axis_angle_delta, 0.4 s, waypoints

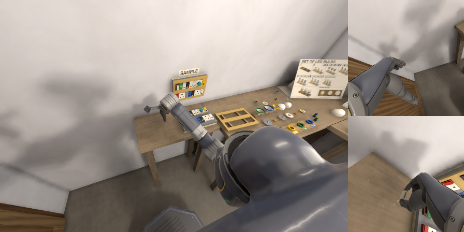R 558 -283 63, 0 -1 -100, 95 -30 0, 12, tips 15 27 124, 15 64 126, 7 44 64, -10 41 57, -22 42 52. L 390 322 314, 0 0 -100, -100 0 0, 96, tips 15 12 123, 21 -106 124, 4 -106 125, -13 -107 122, -28 -104 102. Base. Head -35 45. Camera 100 -45 585, 58 -40 -70, -57 -82 0

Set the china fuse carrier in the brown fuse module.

right position: -2.0 -7.6 2.0; rotation: -0.92 -0.26 0.30 6.3; gripper: 0.0; thumb: 0.2 1.7 -0.5; index: 0.3 -1.8 -0.6; middle: 0.0 0.1 -0.1; ring: 0.0 0.3 -0.2; little: 0.0 0.0 0.0
left position: 0.0 -0.1 0.0
base: 0.0 0.0 0.0
